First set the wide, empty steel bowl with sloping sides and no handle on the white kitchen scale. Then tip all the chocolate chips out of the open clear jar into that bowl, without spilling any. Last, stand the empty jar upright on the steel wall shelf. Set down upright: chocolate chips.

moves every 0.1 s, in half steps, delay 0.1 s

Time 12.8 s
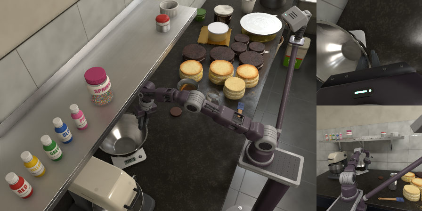C549 R459781459480597487582524553016e522704433

hold
hold
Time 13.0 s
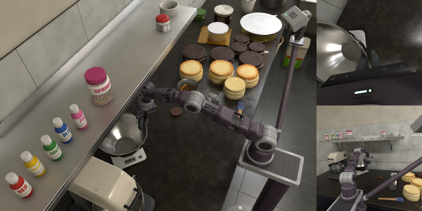C549 R459781459480597487582524553024e522705433

hold
hold
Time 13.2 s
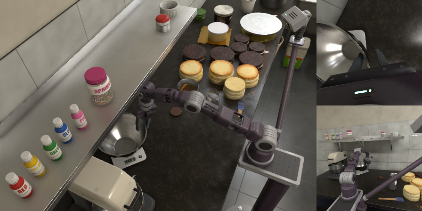C549 R459782459480597487582524552045e522705433

hold
hold
